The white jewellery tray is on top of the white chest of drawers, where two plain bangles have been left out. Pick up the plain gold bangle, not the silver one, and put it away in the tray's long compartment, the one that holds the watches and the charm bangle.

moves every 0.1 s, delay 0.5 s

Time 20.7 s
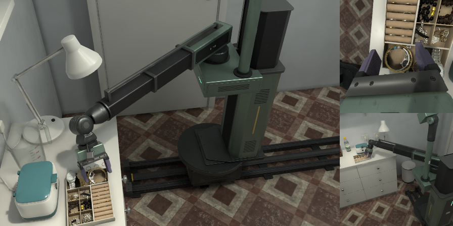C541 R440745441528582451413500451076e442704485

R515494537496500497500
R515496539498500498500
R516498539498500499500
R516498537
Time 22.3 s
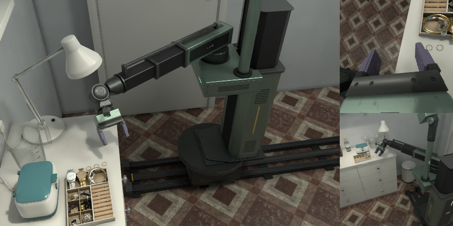C541 R454736475538564433413500451076e454704525

hold
hold
hold
hold
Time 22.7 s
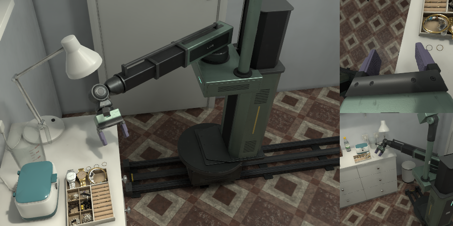C541 R454736475538564433413500451076e454704524

hold
hold
hold
hold
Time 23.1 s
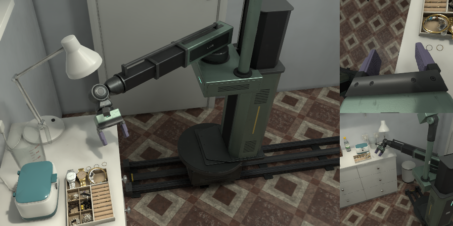C541 R454736475538564433413500451076e454704524

hold
hold
hold
hold
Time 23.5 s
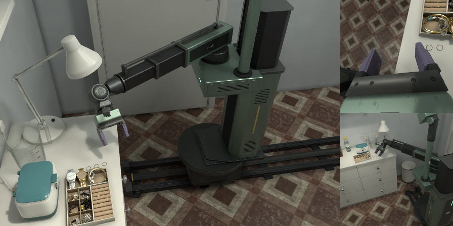C541 R454736475538564433413500451076e454704524

done
